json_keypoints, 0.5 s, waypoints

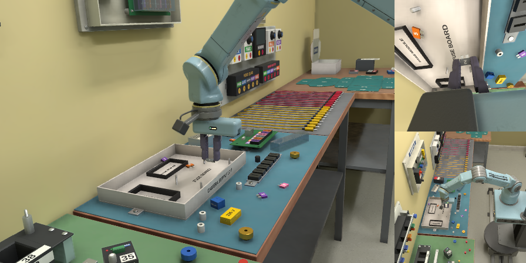R 604 137 59, 2 3 -100, -100 -5 -2, 17. Base. Camera 230 855 342, 47 -84 -27, -88 -47 -6
{"arm": {"points": [602.0, 133.7, 178.6, 622.6, 137.9, 59.0, 585.2, 136.1, 58.4]}, "base": [0.0, 0.0, 0.000]}

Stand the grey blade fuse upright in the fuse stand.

{"arm": {"points": [541.9, 40.5, 162.7, 552.6, 108.4, 63.8, 532.6, 108.0, 63.4]}}
